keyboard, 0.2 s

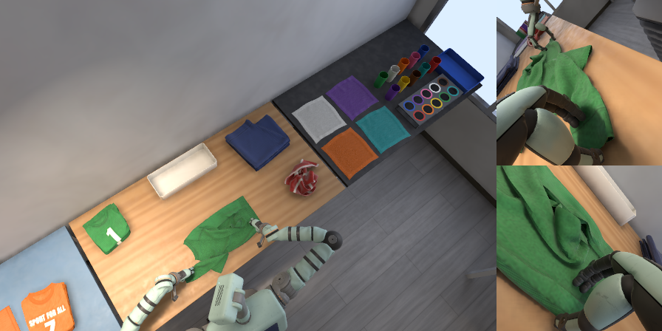R 140 1868 437, 0 100 0, -62 0 78, 39, tips 13 13 105, 18 65 105, 4 66 105. L -207 1867 184, 0 100 0, -77 1 -64, 40, tips 13 -13 104, 18 -65 105, 3 -66 105. Base. Camera 2662, 5 92 39, 100 -5 0

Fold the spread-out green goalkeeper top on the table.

R> f2 L> f2
